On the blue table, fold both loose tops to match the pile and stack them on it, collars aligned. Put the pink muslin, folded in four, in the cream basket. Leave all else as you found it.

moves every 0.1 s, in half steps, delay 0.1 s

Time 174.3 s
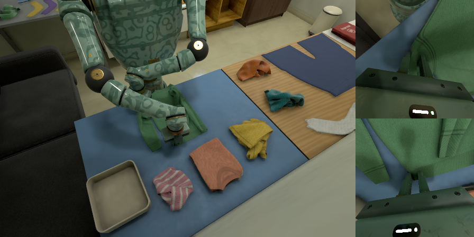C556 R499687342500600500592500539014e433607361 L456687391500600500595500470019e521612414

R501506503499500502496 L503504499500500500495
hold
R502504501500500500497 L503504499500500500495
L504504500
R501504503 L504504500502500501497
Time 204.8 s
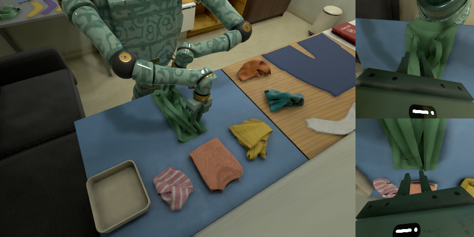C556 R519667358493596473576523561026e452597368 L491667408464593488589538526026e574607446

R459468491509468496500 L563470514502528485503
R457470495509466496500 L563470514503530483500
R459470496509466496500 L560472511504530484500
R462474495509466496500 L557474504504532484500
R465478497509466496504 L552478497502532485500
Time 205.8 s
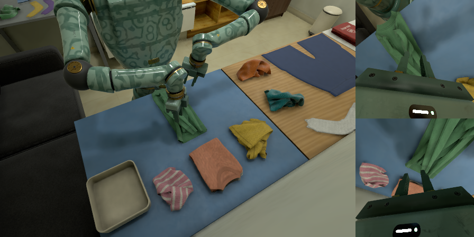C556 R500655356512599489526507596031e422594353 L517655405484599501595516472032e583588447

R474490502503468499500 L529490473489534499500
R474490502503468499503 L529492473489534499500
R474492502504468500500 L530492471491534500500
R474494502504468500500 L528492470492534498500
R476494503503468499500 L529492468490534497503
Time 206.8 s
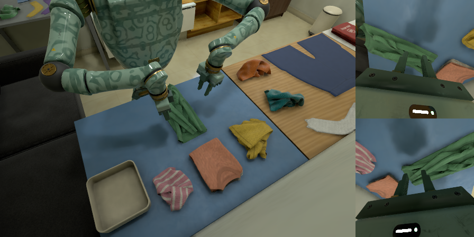C556 R488652358516599503468502595037e407595351 L533652389485599494559504419035e584588449

R487498507503474499500 L522496473492526498500
R491498504503482499500 L515498481494518499500
R495498504502490501500 L509498489496512500500
R497500501500496500500 L505500496
hold
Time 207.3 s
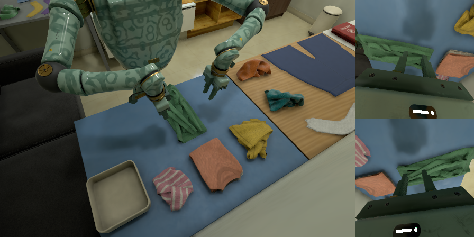C556 R486652358515599507454501589037e405595351 L537651385485599492546500411035e584588449

hold
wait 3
B503501500
B508504501
B514507501
B519509501
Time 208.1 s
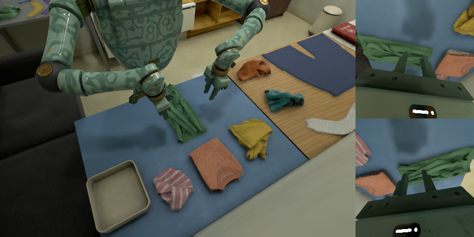C556 R488651357516598507454501589037e408595349 L539651384485599492546500411035e586588447

B521510501
B522511502
B522510501
R501498503 B520509501
B516507501
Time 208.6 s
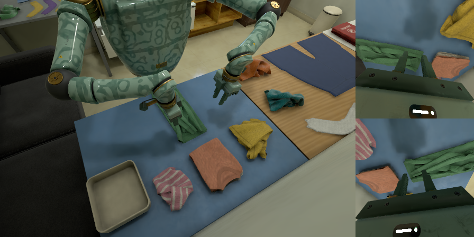C556 R498652349516598507454501589037e418595341 L549652376485599492547500412035e596588440

B510505501
B504502500
hold
hold
hold
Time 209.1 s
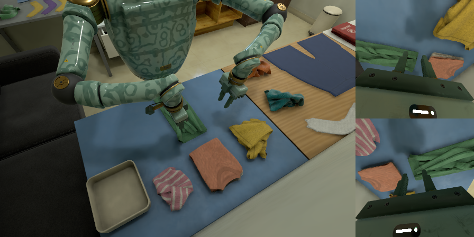C556 R502651347516598507454501589037e421595339 L552651374485599492547500412035e598588438

hold
hold
hold
R500504500 L497504498
R502510501502500501500 L492510493502500501500
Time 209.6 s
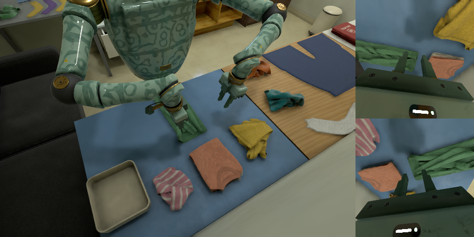C556 R502652347516598507454501589037e421595339 L552652374485599492547500412035e598589438

R504518500 L483518489
R507526499503500502500 L477526483503502502500
R507534499503498502500 L470534479503502502500
R507540499505498503500 L469538474503502502500
R508542498505500503500 L467540473503502502500
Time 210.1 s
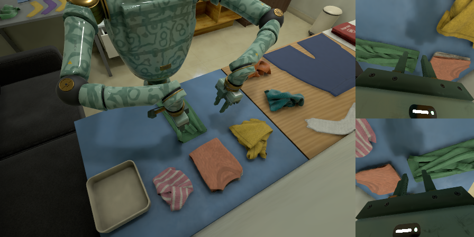C556 R503658347514598510453497588037e424600341 L547658369483598495546503411035e593593431

R510542499505500503497 L464540473505502503500
R510540499503500502500 L464540473
R509538500503500502500 L466540474503500502500
R507536499503500502500 L470536476503500502500
R507532499503500502500 L474532481503502502500
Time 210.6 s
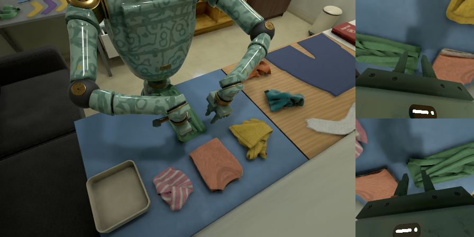C556 R506670347511598515453492588034e429605344 L538670362481598500545509411035e583600421

R504522500503500502500 L483520486
R502512501 L489512491
R502504501 L493504496
R500500500
hold
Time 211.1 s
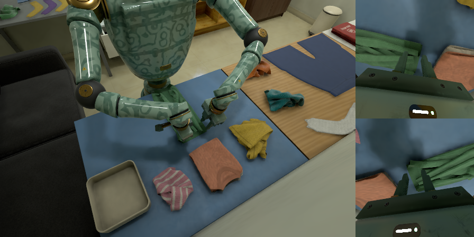C556 R507674346510598517453490588034e430607345 L534674359480598501544510411035e580602419

hold
R500506500 L502506501
R502512501 L502512501
R502520501 L500520500501500503500
R503526499501500498500 L500524500
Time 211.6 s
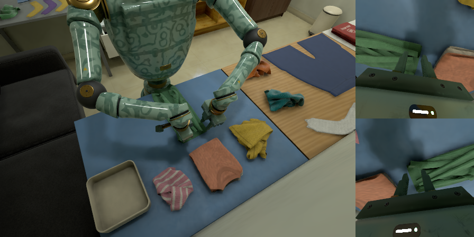C556 R507676346510598517453490588034e431608345 L535676359480598502544510411035e579604419

R503528499 L502528501
R504526500 L502526501
R502522501 L500522500
R500516500 L500516500
R500508500
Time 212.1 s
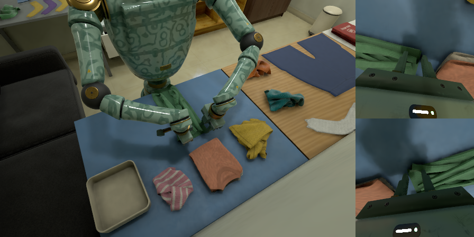C556 R508683346511598518453489588034e432611348 L535683359479598502544511411035e577607419

L500502500
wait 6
R500500500 L499500502
R500502500 L499504502
R501504503 L499506502
R501506503 L497506501
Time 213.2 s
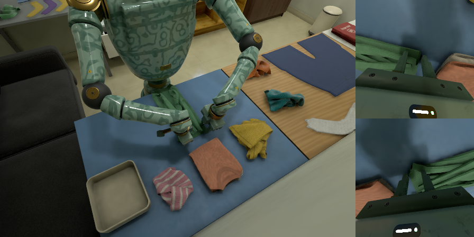C556 R508684346511598517453490588034e433612348 L535684359479598502544511411035e577608419

R501506503 L497506501
R499504502 L497506501
R499504502 L497506501
R500504500500500500493 L497504501500498500494
hold
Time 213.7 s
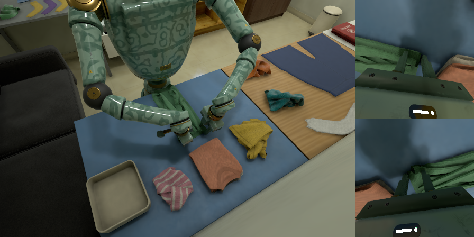C556 R508685346511598517453490588034e433613349 L535686359479598502544511411035e576609419

R501502503 L499504502500500500500
R501502503500500500504 L500506500
hold
R500502500 L497508501
R501504498500500500495 L497506501500500500493
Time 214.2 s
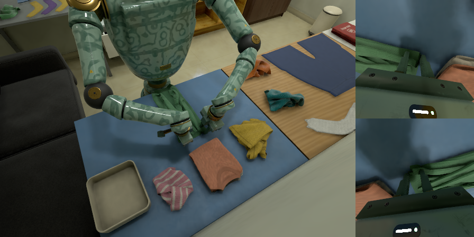C556 R508686347511598518453489588028e433613349 L535686359480598501544510411029e576609419

R500504500
R500504500 L500504500
hold
R500506500498500499494 L500506500500500500496
hold
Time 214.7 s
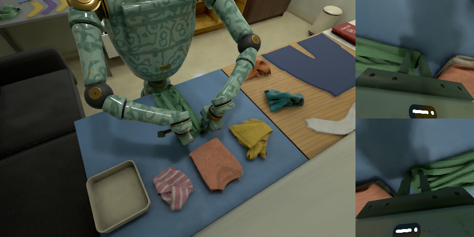C556 R508686347511598518453489588018e433613349 L535686359480598501544510411019e576609419

R498504499500500500495 L500506500500500500494
hold
R499506497500500500495 L500504500500500500495
hold
R498506499500500500495 L500506500
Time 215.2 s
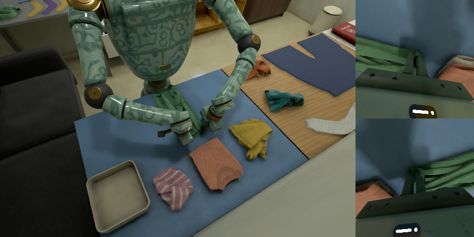C556 R508686347511598518453489588007e433613349 L534686359480598501544510411008e576609419

hold
hold
hold
hold
hold
R499504497
hold
R498506499
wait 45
R501502498 L501502498
R501496498 L503496499
R502484497 L504484497
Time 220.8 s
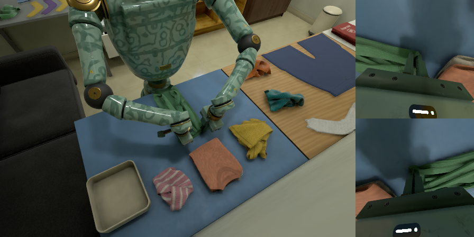C556 R508686347511598518453489588003e433613349 L534686359480598501544510411008e576609419

R504470493497500501500 L507472495500502500500
R507462492 L508464493500502500495
R509462489 L512460491
R512464486498500499500 L515462485498500499500
R514464483497500498500 L517466482495498497500
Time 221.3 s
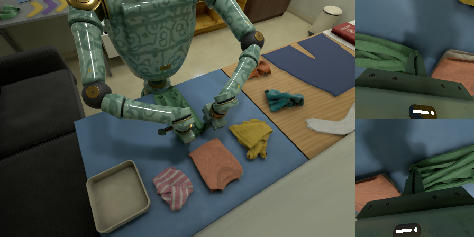C556 R510678344511598516453491588003e434608346 L537678357480598501544510411005e578604419

R517466477495502497500 L517466477493498496500
R520468472492502498500 L520468472493498496500
R522470469492502498500 L523470467493500496500
R523474467493502496500 L521474466493500496500
R525476468491502495500 L521476466491498495500
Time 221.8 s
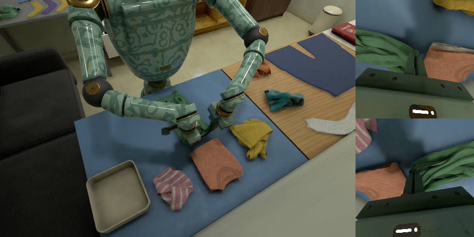C556 R515669337513599511454496589003e438604345 L542670350483598495545504411005e579600417

R523480467491502495500 L523482467491496495500
R524484465490502494500 L524484465490498494500
R523486462488502493500 L524486461488498493500
R522486460488502493500 L524486461487498495500
R524488461488502493500 L522488460487498495500
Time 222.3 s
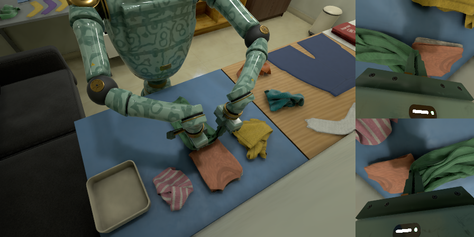C556 R522665327518598502455507589003e443601345 L549665340488598487546494412005e578598414

R524490461487502495500 L523490458488498493500
R525492459487502495500 L523492458486496492500
R523496458486504492500 L523496458486496492500
R523500458484504491500 L523500458483498493500
R523506458483504490500 L523506458482496492500
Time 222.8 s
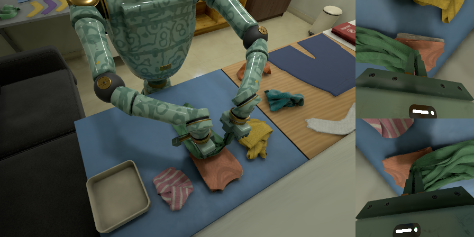C556 R528663316524597490458519589003e448600346 L555663329494597475548481414005e575598411

R523508458483504490500 L522510460483496490500
R521512462483504490500 L522510460483496490500
R520514463482502492500 L521512462482496492500
R518520467483502493500 L519518465483498493500
R516524470486504492500 L517524469486498492500
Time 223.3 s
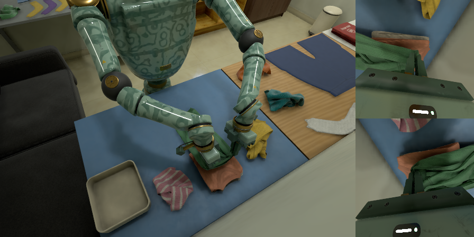C556 R534666306530592475462535586003e454601350 L561667319502592461548465420005e570600409

R514528476488502493500 L512526475488496493500
R509528480490502494500 L509526480490496494500
R507520488493502496500 L508520486493498496500
R505512491495502497500 L507512492495500497500
L502504497
